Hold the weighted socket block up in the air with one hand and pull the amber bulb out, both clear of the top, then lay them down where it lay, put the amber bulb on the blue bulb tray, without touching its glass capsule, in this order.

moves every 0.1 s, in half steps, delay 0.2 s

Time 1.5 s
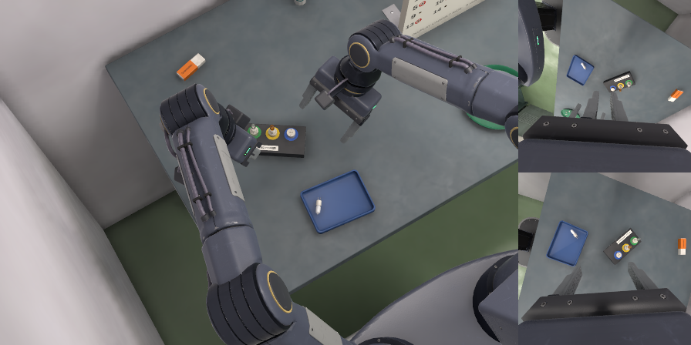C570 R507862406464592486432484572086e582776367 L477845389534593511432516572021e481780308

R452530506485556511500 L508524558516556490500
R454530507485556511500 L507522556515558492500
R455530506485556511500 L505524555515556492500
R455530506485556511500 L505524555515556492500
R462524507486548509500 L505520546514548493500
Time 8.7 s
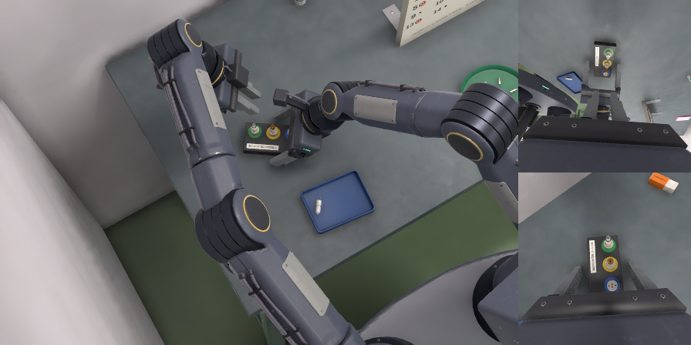C570 R487891410445584505509500600086e564787372 L479855412550586496508500600021e474807340

hold
hold
hold
hold
hold
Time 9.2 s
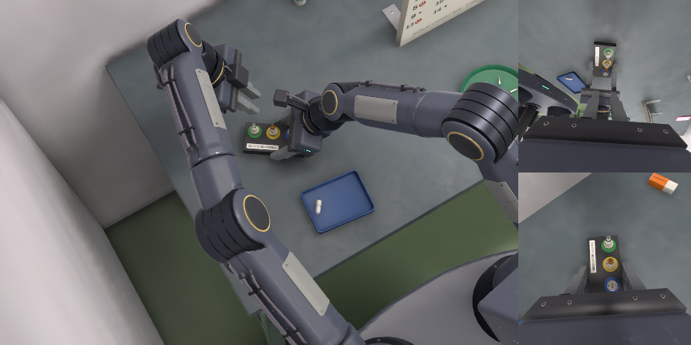C570 R487890410445584505509500600060e565787372 L479855412550586496508500600021e474807340

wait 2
R501474498
R501446498
R500416500
R501402498
R503418500
R500436500
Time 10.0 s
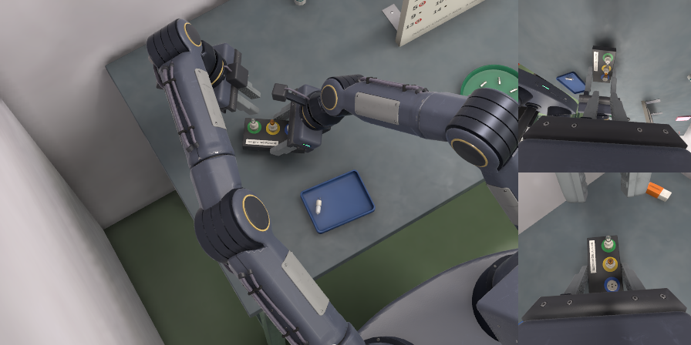C570 R487880409446584505509500600060e567782365 L479855412550586496508500600021e474807340

R502466501
hold
R503490500
hold
hold
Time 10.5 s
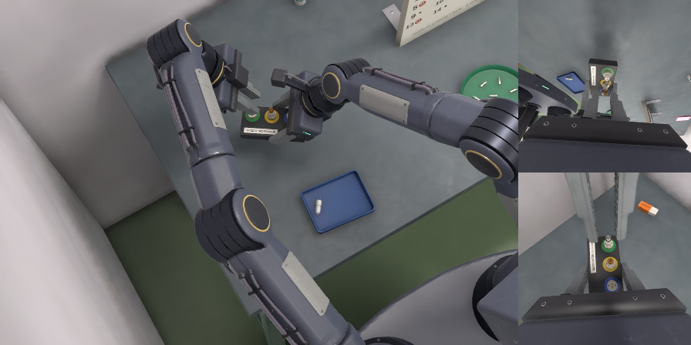C570 R487871410446584505509500600060e569780362 L479855412550586496508500600021e474807340

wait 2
L507512498
L513526501500502500500
L517534499
L518534500500502500500
L517528499
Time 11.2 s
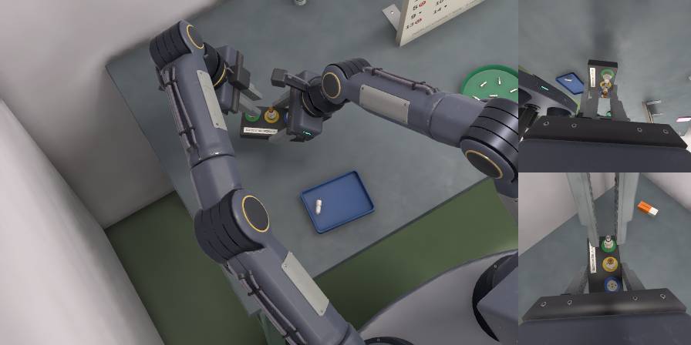C570 R487871410446584505509500600060e569780362 L480858413550586495509500600021e474807340

L515524498
L511518496
L510512495
L507506498
hold
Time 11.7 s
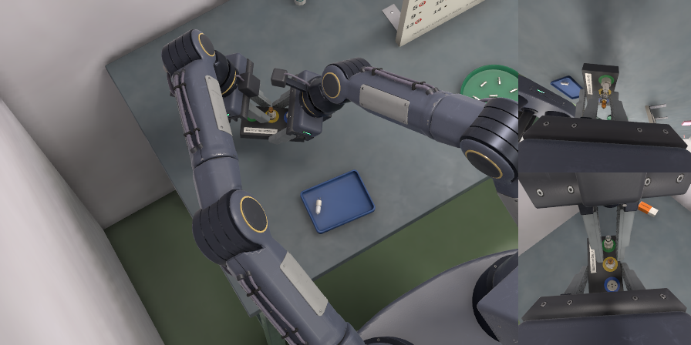C570 R487871410446584505509500600060e569780362 L483865413550586495509501600021e473807339

hold
hold
L503498497
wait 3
L501498498500500500488
L501496498
hold
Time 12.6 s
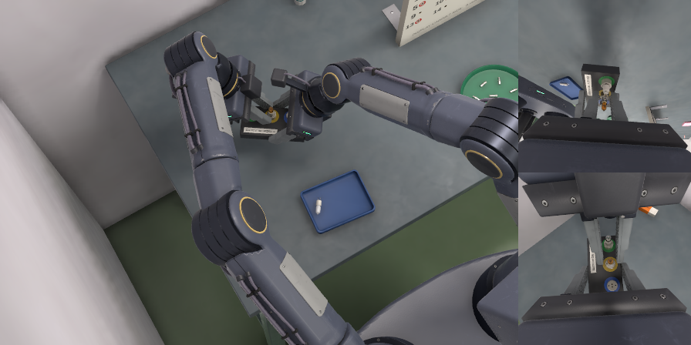C570 R487871410446584505509500600060e569780362 L484866413550586495509501600021e473807339

hold
hold
hold
L504498498502500501497
hold
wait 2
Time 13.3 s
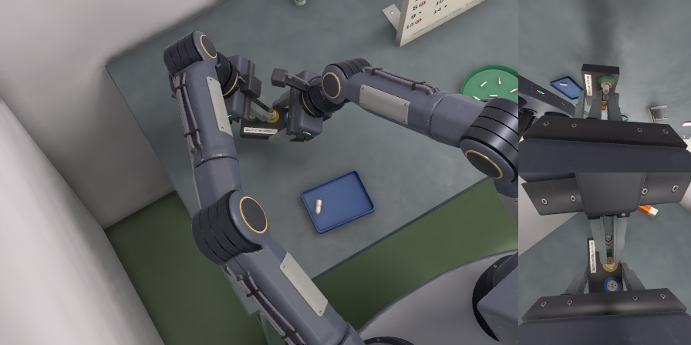C570 R487871410446584505509500600060e569780362 L484866413550587495509500600009e473807339

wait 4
L503494497
L503490497
L503484497
L501478498
L496468499
L487462499
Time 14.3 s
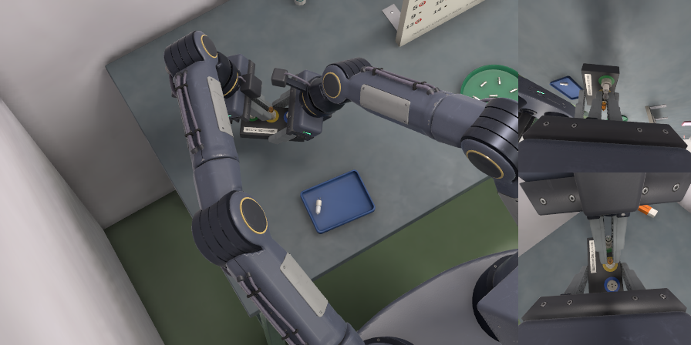C570 R487870410445584505509500600060e569780362 L484864412550587495509500600009e474806339

L482462500
L479460500
L482464500
L487472499
L496486499
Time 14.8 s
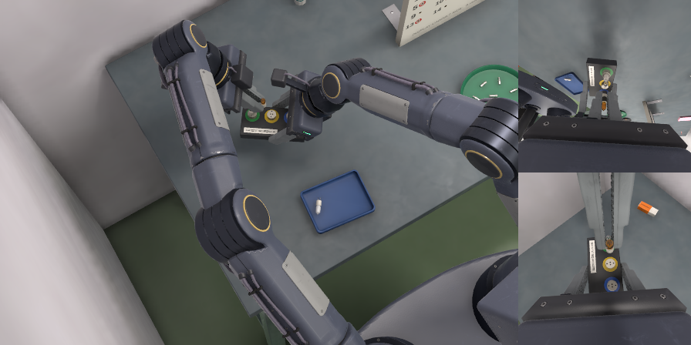C570 R487871410446584505509500600060e569780362 L479855413550586495509500600009e475807341

L500494497
hold
hold
R501510498 L500502476504504511500
R501530498 L498508451507506525500
R505542497 L498510429511508539500
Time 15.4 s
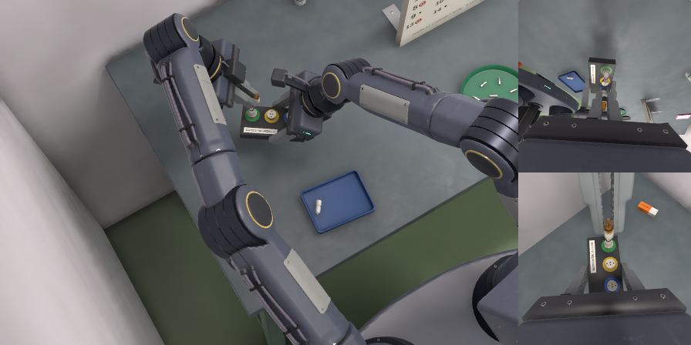C570 R487871410446584505509500600060e569780362 L478852413550587495509500600009e475806340

R505542497 L502516422512510547500
R504540498 L507518422514512552500
R503538500500498503500 L516524427514512554500
R503532497 L529530433514512554500
R504526498 L549538437514514557500
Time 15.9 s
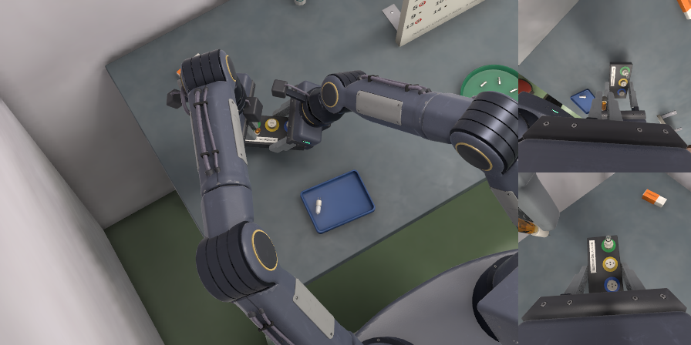C570 R487883410446584505509500600060e566785368 L478857395514599503519495598009e481782315

R504516498 L564542447514512554500
R504512498 L577546463514512552500
R503506500 L585548478512510547500
L590550485512510547500
R501494498 L587546488512510545500
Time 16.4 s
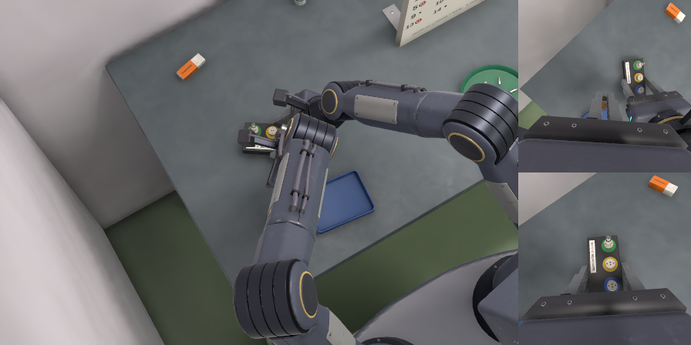C570 R487890409445584505508500600060e565787372 L492868382467593517532495594009e496773309

L587546491513510543500
L579540492511508539500
L562532493509506532500
L542520494506504521500
L520508496
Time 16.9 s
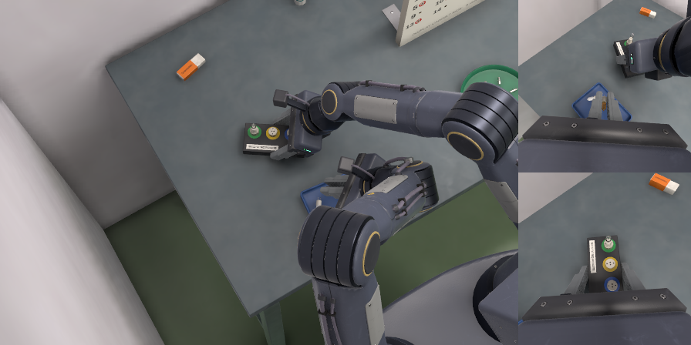C570 R487890409445584505508500600060e564788372 L514879380437572529542499591009e519777328

L505500497502500501500
hold
hold
R500500497500500500522
hold
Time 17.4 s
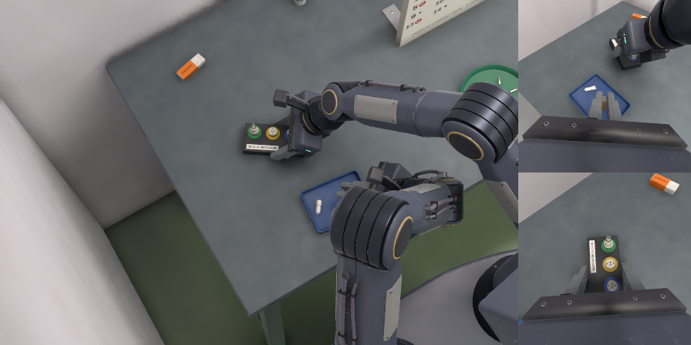C570 R487890409445584505508500600060e564787372 L517881380433567532543500590009e523778331

hold
hold
R501500498
hold
hold
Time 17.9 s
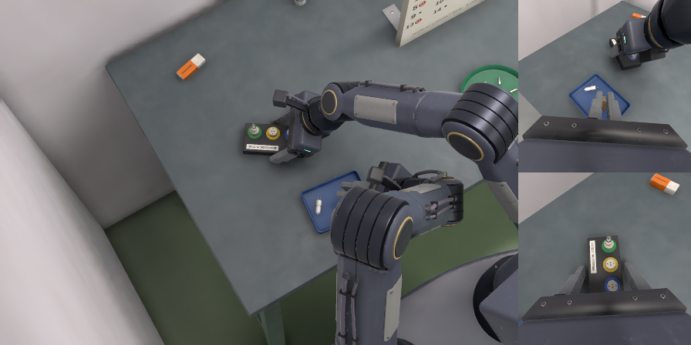C570 R487890409445584505508500600082e564788372 L517881380433567532543500590009e522778331

hold
hold
R501498498
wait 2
R503474497 L500510500
R505448497 L500522500
R510424498 L498526499
R515416498 L498524499
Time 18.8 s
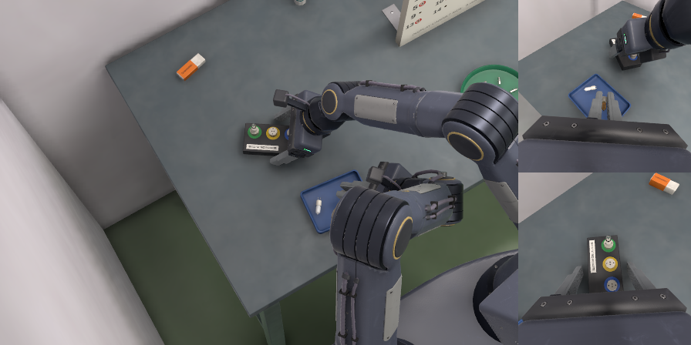C570 R487887409445584504508500600082e566785369 L517883380433567532543500590009e523779332

R521414497 L500520500
R525416495 L500516500
R527426497 L500512500
R524440497 L500508497
R514468496 L501504498
